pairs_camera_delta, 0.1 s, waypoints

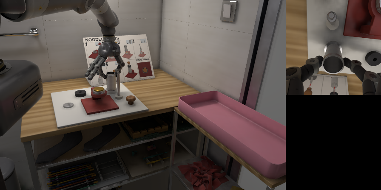R -173 -111 1203, -1 92 40, -89 18 -43, 43, tips 0 -35 175, 30 119 162, 0 31 177, -30 118 162. Base. Camera 497, 2 -92 -40

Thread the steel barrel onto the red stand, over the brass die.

position x=-1 y=-15 z=-13 rotation rx=+0.1 ry=+0.0 rz=+0.2 grip=-14 thumb thumb_x=+0 thumb_y=+22 thumb_z=-6 index index_x=+0 index_y=-10 index_z=+7 middle middle_x=+0 middle_y=-32 middle_z=-11 ring ring_x=+0 ring_y=-10 ring_z=+7 | base forward=+0 left=+0 turn_left=+0.0
